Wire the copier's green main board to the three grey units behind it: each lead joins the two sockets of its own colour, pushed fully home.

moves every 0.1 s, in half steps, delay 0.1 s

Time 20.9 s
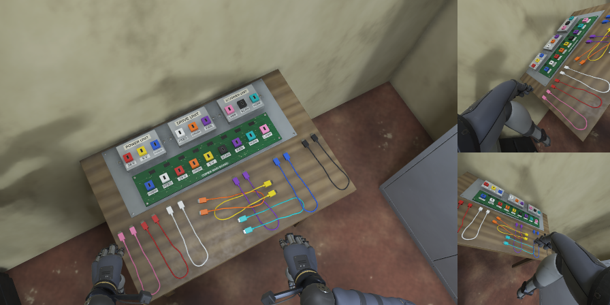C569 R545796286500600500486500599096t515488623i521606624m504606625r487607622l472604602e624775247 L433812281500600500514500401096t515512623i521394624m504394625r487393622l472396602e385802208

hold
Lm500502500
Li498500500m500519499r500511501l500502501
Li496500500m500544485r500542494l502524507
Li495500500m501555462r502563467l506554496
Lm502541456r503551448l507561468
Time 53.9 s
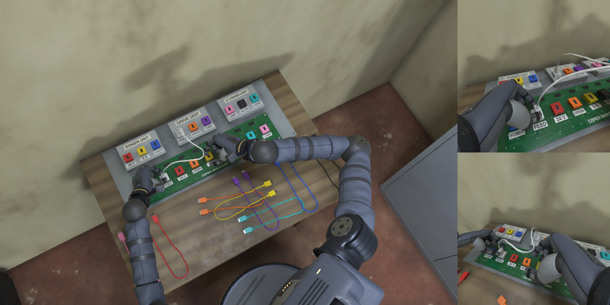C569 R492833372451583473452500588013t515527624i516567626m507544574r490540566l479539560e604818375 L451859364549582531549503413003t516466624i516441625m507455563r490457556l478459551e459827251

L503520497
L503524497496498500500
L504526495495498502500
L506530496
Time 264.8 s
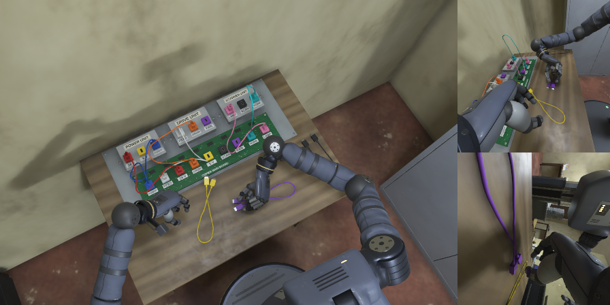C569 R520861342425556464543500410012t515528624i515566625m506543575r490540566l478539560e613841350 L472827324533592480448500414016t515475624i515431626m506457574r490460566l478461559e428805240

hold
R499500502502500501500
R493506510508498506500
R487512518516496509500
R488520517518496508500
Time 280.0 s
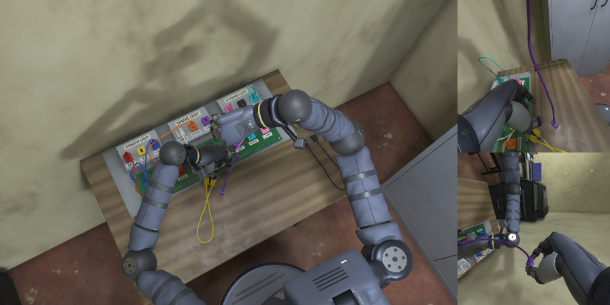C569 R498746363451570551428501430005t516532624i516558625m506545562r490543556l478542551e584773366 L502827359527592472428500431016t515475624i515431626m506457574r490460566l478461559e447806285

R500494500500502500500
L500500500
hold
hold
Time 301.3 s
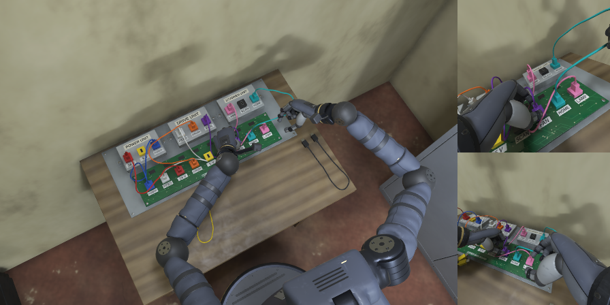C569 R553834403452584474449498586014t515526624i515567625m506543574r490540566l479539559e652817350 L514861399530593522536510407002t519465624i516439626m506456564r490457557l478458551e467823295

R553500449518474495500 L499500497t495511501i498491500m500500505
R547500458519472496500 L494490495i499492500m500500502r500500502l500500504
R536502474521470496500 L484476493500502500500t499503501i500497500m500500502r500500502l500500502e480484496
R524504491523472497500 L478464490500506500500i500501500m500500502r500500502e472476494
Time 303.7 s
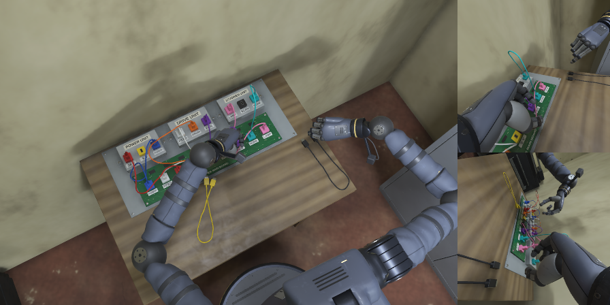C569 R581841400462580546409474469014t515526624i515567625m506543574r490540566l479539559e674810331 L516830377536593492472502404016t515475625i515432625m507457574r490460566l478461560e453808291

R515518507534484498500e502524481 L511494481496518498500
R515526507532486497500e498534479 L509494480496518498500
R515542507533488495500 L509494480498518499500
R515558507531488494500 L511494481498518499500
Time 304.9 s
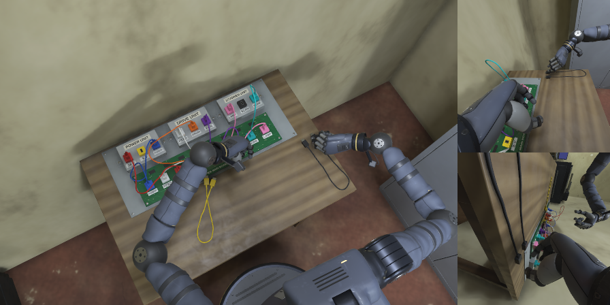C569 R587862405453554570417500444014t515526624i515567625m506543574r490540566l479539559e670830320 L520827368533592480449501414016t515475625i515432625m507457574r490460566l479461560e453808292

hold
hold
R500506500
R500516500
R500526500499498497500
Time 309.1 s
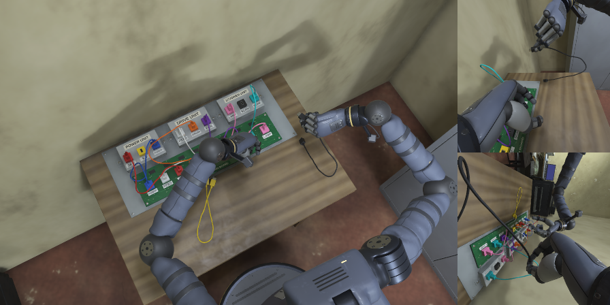C569 R565810398441557558430500429003t514534624i516559625m507545563r490542556l478542551e664813342 L527827371533592480448500414016t515475625i515432625m507457574r490460566l479461560e457807296

R461406489502490505500t507534484r500501500e452482549 L506500505
R461406489502490505500 L507500503
R464406488503490503500 L509500504
R463406490505490504500 L509500504
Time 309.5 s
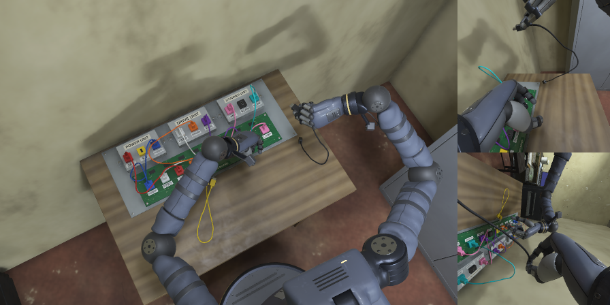C569 R556789395436555553436499423003t516533624i516559625m507545563r490543556l478542551e653810353 L529827372534592480449500414016t515475625i515432625m507457574r490460566l478461560e459807297

R460408487504490506500 L509500504
R459410484504492506500 L509500504
R456414476504492506500 L509500504
R454418466506492507500 L509500504
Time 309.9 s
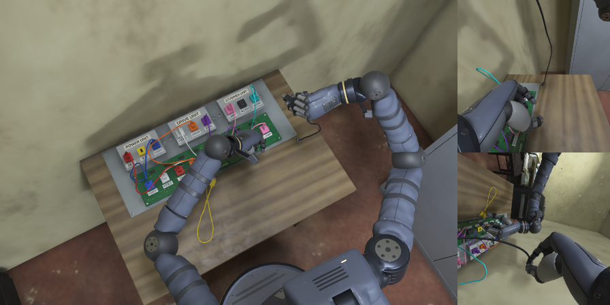C569 R547769392430551550441499419003t516533624i516558625m507545563r490543556l478542551e639802363 L531827373533592480449500414016t515475625i515432625m507457574r490460566l479461560e460807298

R450422460506492507500 L509498504
R448426455506494507500e452454518 L507498503
R450430456506494507500 L507500503
R456440461506494507500 L507500503
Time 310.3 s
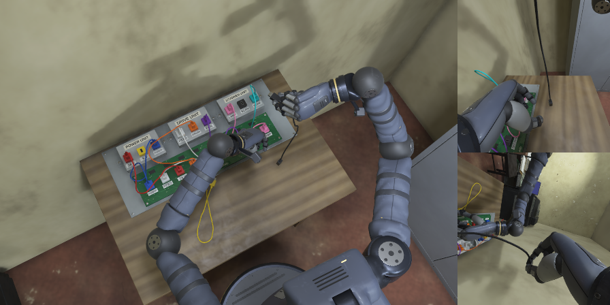C569 R536752383425546548446500416003t516533624i516558625m507545563r490543556l478542551e626793368 L532827374534592480449500414016t515475625i515432625m507457574r490460566l478461560e462807299

R468458473 L505500502
R481472483501498503500 L504500502
R492486492501498503500
hold
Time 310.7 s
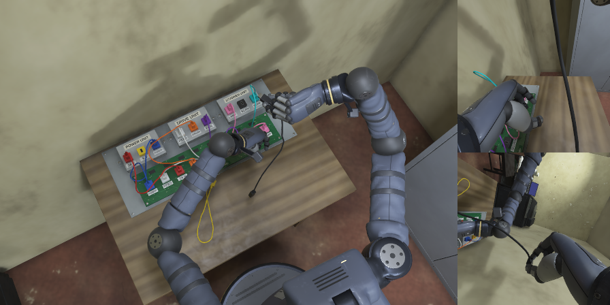C569 R529743377423543547448500414003t517533624i516558625m507545563r490543556l478542551e618786370 L533827375534592480449500414016t515475625i515432625m507457574r490460566l479461560e463807300

R500500500
hold
hold
hold
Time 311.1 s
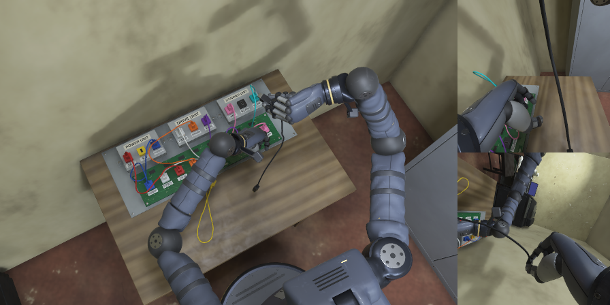C569 R529743377422542547448500414003t517533624i516558625m507545563r490543556l478542551e618786370 L534827375534592480449500414016t515475625i515432625m507457574r490460566l479461560e463807300

Rt504534483
hold
hold
hold
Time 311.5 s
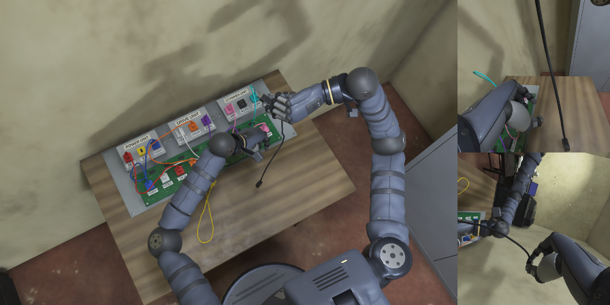C569 R529743377422542547448500414003t517534624i516559625m507545563r490543556l478542551e618786370 L534827375534592480449500414016t515475625i515432625m507457574r490460566l479461560e463807300

hold
hold
hold
hold
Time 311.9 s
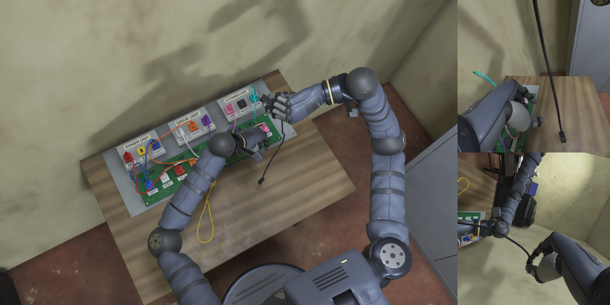C569 R529743377422542547448500414003t517534624i516559625m507545563r490543556l478542551e618786370 L533827375534592480449500414016t515475625i515432625m507457574r490460566l478461560e463807300

Rt503534484
hold
hold
hold
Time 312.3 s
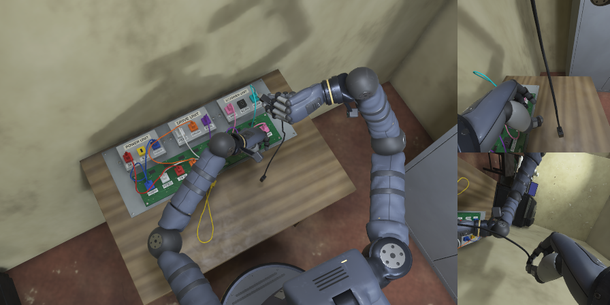C569 R529743377422542547448500414003t516534624i516559625m507545563r490543556l478542551e618786370 L533827375534592480449500414016t515475625i515432625m507457574r490460566l478461560e463807300

hold
hold
hold
hold
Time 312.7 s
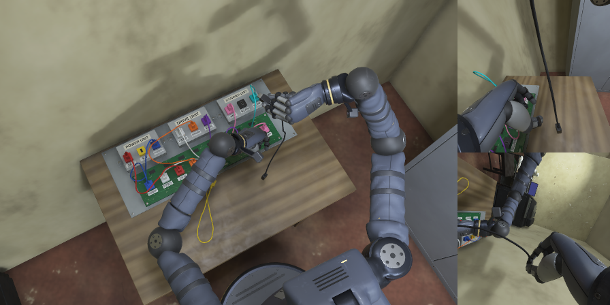C569 R529743377422542547448500414003t516534624i516559625m507545563r490543556l478542551e618786370 L533827375534592480449500414016t515475625i515432625m507457574r490460566l479461560e463807300

hold
hold
hold
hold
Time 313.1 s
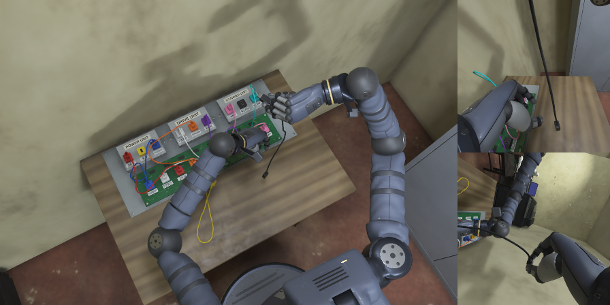C569 R529743377422542547448500414003t516534624i516559625m507545563r490543556l478542551e618786370 L533827375534592480449500414016t515475625i515432625m507457574r490460566l479461560e463807300

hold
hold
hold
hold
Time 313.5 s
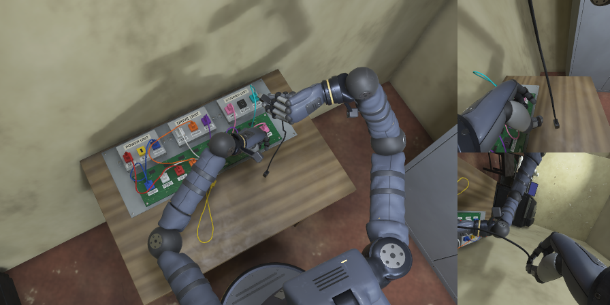C569 R529743377422542547448500414003t516534624i516559625m507545563r490543556l478542551e618786370 L533827375534592480449500414016t515475625i515432625m507457574r490460566l479461560e463807300

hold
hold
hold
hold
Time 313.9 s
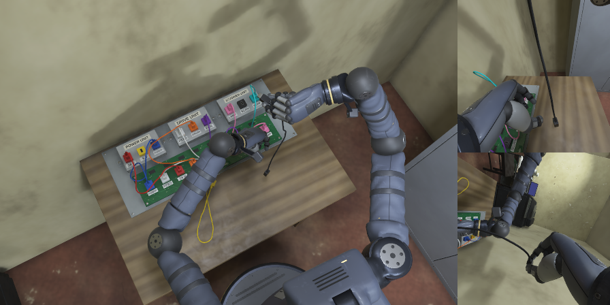C569 R529743377422542547448500414003t516534624i516559625m507545563r490543556l478542551e618786370 L533827375534592480449500414016t515475625i515432625m507457574r490460566l479461560e463807300

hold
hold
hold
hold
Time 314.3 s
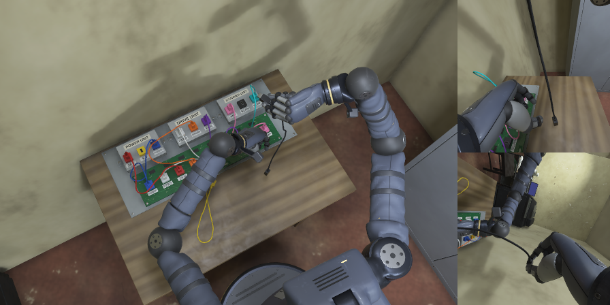C569 R529743377422542547448500414003t516534624i516559625m507545563r490543556l478542551e618786370 L533827375534592480449500414016t515475625i515432625m507457574r490460566l479461560e463807300

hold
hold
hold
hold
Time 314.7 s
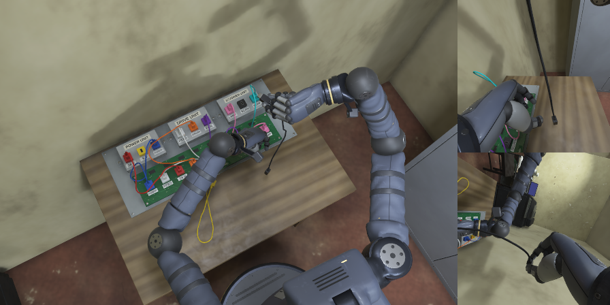C569 R529743377422542547448500414003t516534624i516559625m507545563r490543556l478542551e618786370 L533827375534592480449500414016t515475625i515432625m507457574r490460566l479461560e463807300

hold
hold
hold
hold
L504508495499506502500
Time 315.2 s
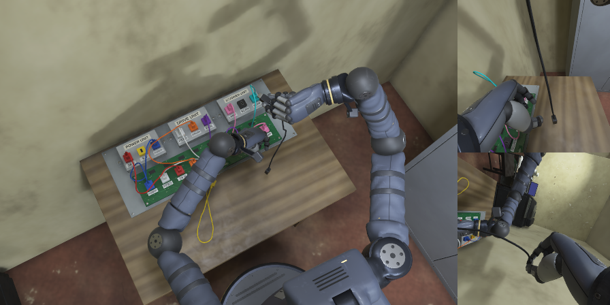C569 R529743377422542547448500414003t516534624i516559625m507545563r490543556l478542551e618786370 L533827375534592480449500414016t515475625i515432625m507457574r490460566l479461560e463807300

L508516488498510504500
L513526482498514505500
L515532476498516505500e504504502
L513528480498514505500
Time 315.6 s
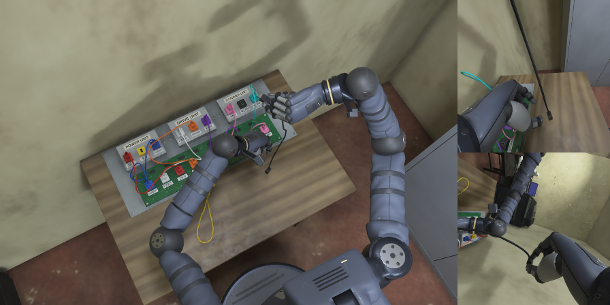C569 R529743377422542547448500414003t516534624i516559625m507545563r490543556l478542551e618786370 L536832372529593476441498419016t515475625i515432625m507457574r490460566l479461560e464808300

L508518486498512504500
L505510494
Rt503533484i507466481 L501502498
hold
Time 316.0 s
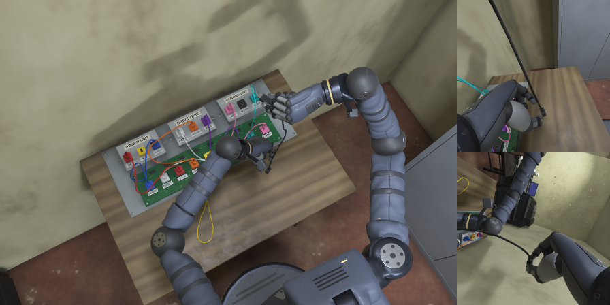C569 R529743377422542547448500414003t516534624i516559625m507545563r490543556l478542551e618786370 L537835369525593473436495423016t515475625i515432625m507457574r490460566l478461560e465809301

hold
hold
L503508497
L506520496502498501500
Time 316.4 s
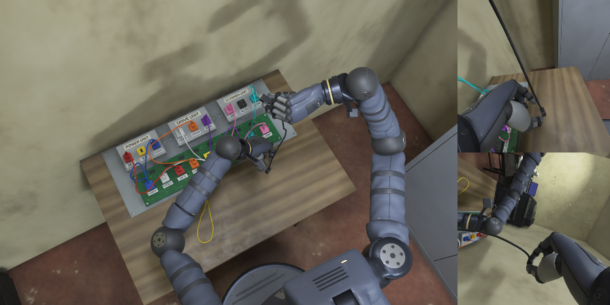C569 R529743377422542547448500414003t515534624i516559625m507545563r490543556l478542551e618786370 L537835369525593474436495423016t515475625i515432625m507457574r490460566l479461560e465809301

L510530493503498499500
L510534491503498499500
L508528492
L504518495
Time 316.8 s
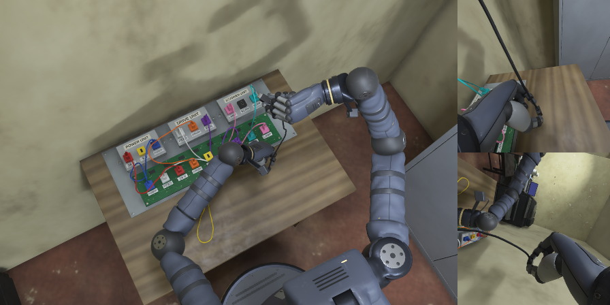C569 R529743377422542547448500414003t514534624i516559625m507545563r490543556l478542551e618786370 L539842368526593475437497422016t515475625i515432625m507457574r490460566l479461560e465812299

L502508496
L501502498
hold
Lt500494500i500504500
Li500505500
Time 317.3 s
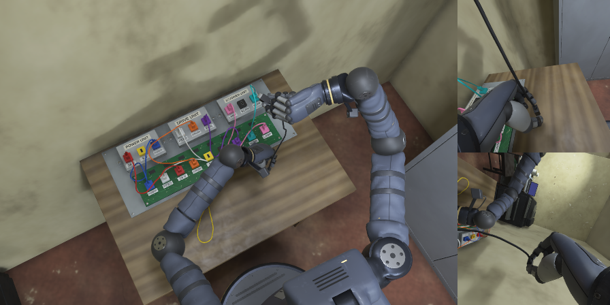C569 R529743377422542547448500414003t514534624i516559625m507545563r490543556l478542551e618786370 L540843367526593475437497422016t515475625i515432625m507457574r490460566l479461560e464814298

Lt500494500i500505500
Lt500494500i500505500
Lt500494500i500505500
Lt500494500i501506500
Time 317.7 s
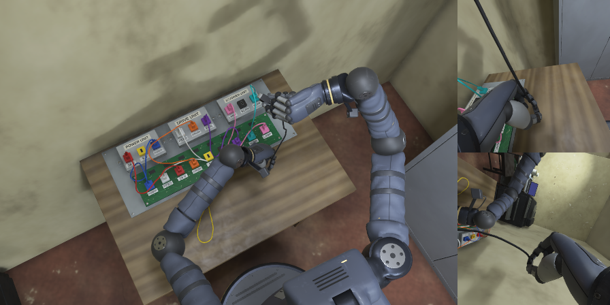C569 R529743377422542547448500414003t514534624i516559625m507545563r490543556l478542551e618786370 L540843367526593475437497422005t515468625i515437626m507457574r490460566l478461560e465814298

Rt506533484 Lt501492497i502508497
Lt503479491i504521491m500500497r500500498l501499498
Lt504467484i506532484r500500497
Lt505465482i506533482m500500497l501500497
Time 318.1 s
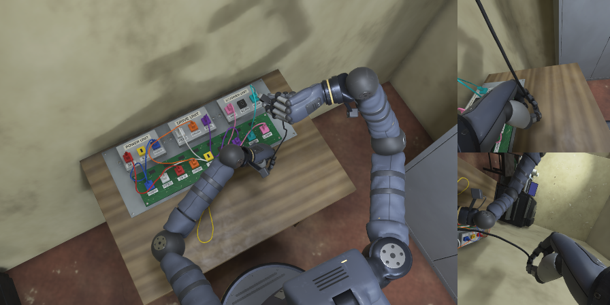C569 R529743377422542547448500414003t515534624i516559625m507545563r490543556l478542551e618786370 L540843367526593475437497422002t515466624i516440625m507457572r490460565l479461559e465814298

Li506533482m500500497r500500497l500500497
Lt505466483m500500497r500500497
Lm500500497r500500497l500500498
Lm500500497r500500497l500499498
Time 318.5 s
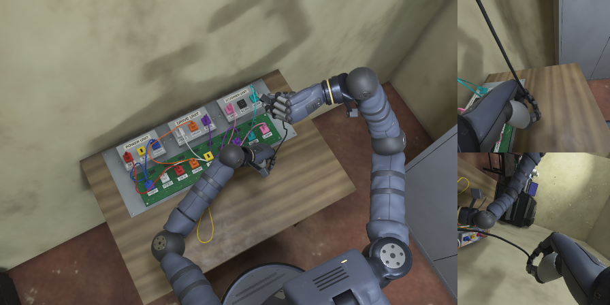C569 R529743377422542547448500414003t515534624i516559625m507545563r490543556l478542551e618786370 L540843367526593475437497422002t515465624i516440625m507456569r490460561l479460555e465814298

hold
R500500500 L498498499m500500497r500499497l500499498
R498504504496504498500 L487492499
R499510508494508499500 L474486499503500499500m500500497l500499498
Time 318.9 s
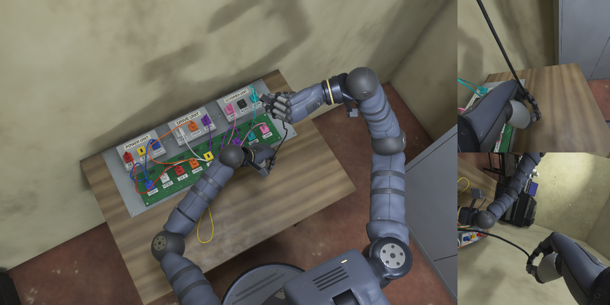C569 R529743377423542547448500415003t515534624i516559625m507545563r490543556l478542551e618786370 L539843367526593475437497422002t515465624i516440625m507456565r490459558l478459553e464814298

R496518514487514499500 L456474500503498499500
R493526521481520498500 L441466500504494500500m500499498r500499499
R492530527478524499500 L440466502506490501500
R493532530476524500500 L449474501506488501500
